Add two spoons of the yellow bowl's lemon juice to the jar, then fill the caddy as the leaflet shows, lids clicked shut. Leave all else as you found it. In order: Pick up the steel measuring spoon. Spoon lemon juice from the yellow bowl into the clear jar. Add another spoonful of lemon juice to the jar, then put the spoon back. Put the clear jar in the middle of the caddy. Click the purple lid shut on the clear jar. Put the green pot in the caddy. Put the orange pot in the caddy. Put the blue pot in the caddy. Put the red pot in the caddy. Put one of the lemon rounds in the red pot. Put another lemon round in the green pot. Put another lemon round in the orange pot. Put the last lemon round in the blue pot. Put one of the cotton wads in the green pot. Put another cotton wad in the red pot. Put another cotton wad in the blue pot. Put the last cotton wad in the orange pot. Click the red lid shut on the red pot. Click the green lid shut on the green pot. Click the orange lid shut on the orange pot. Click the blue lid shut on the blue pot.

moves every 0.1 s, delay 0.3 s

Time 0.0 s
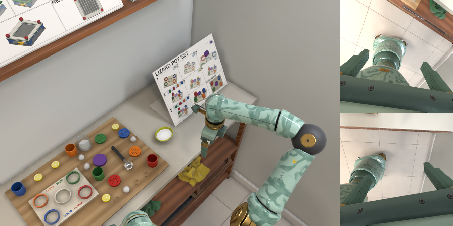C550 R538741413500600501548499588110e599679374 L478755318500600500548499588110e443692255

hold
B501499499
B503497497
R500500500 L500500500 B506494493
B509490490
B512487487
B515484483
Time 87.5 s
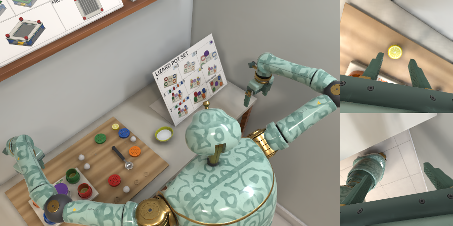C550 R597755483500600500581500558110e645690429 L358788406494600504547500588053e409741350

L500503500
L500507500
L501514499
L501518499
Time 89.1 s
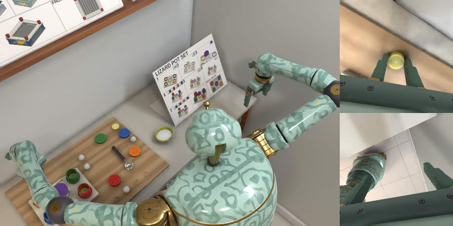C550 R597755483500600500581500558110e645690429 L357796406492600504547500588034e409745349

L504470490
L508464479
L513468466
L517478457500501500500
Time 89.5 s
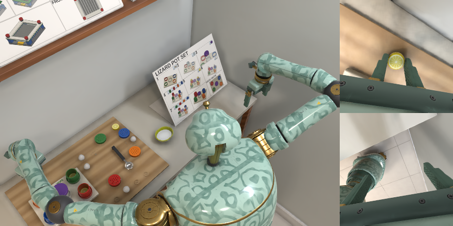C550 R597755483500600500581500558110e645690429 L357793406492600504547500588033e409744349

L518484454
L518487455
L514494466
L509501478499501498500
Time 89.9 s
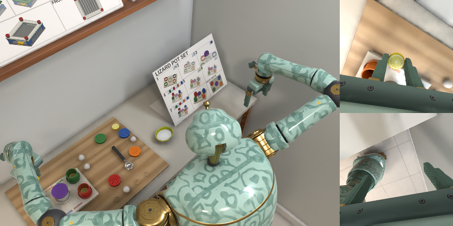C550 R597755483500600500581500558110e645690430 L362780393491599505548500588033e408739332

L504503490
hold
L501500499
hold
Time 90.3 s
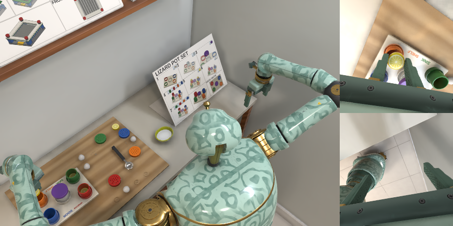C550 R597755483500600500581500558110e645690429 L368777378492600505548500587033e411737316

hold
L500505500
L500509500
L500511499
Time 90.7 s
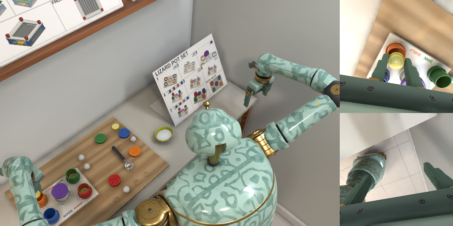C550 R597755483500600500581500558110e645690429 L368777378493600504549500587033e411737315

L500510499500500501513
L500506500
hold
hold
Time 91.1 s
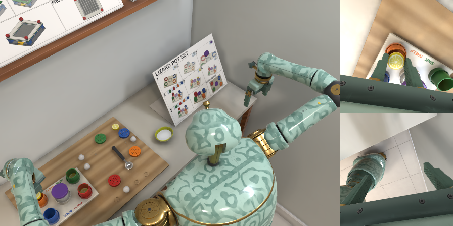C550 R597755483500600500581500558110e645690429 L368781377493600504549500587033e411738315

L501498500
L501491500
L503483503
L511480516
